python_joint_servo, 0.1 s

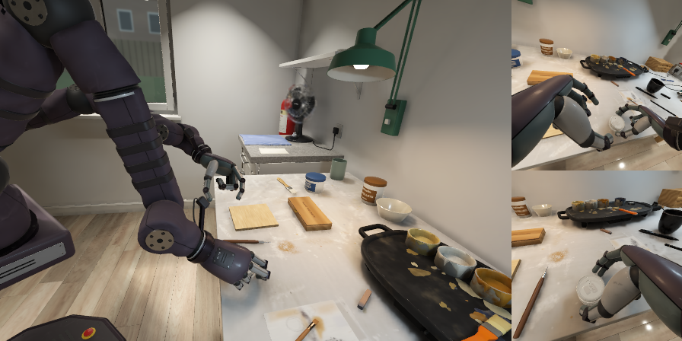R joints 35 21 -17 132 -8 -35 43, 406 -583 26, 55 14 -82, 24 -97 0, 69, tips 15 0 140, 24 84 141, 6 84 141, -9 32 70, -22 32 63. L joints -21 77 48 75 -47 17 44, 472 -462 158, -52 -56 -64, -73 68 0, 41, tips 15 -2 140, 15 -81 141, 7 -35 80, -9 -32 70, -22 -32 62. Torso joints 506. Camera 31 -852 458, 78 51 -35, 56 -83 4
right.servo_j([0.614, 0.364, -0.294, 2.297, -0.143, -0.618, 0.742])
right.gripper.move(0.069)
right.move_thumb(0.015, 0.000, 0.140)
right.move_index(0.024, 0.084, 0.141)
right.move_middle(0.006, 0.084, 0.141)
right.move_ring(-0.009, 0.032, 0.070)
right.move_little(-0.022, 0.032, 0.063)
left.servo_j([-0.365, 1.337, 0.835, 1.309, -0.828, 0.288, 0.770])
left.gripper.move(0.041)
left.move_thumb(0.015, -0.002, 0.140)
left.move_index(0.015, -0.081, 0.141)
left.move_middle(0.007, -0.035, 0.080)
left.move_ring(-0.009, -0.032, 0.070)
left.move_little(-0.022, -0.032, 0.062)
torso.move(0.506)

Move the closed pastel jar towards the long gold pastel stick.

right.servo_j([0.613, 0.384, -0.292, 2.289, -0.135, -0.630, 0.741])
right.move_thumb(0.015, -0.001, 0.139)
right.move_little(-0.022, 0.032, 0.062)
left.move_middle(0.007, -0.035, 0.079)
left.move_ring(-0.009, -0.032, 0.069)
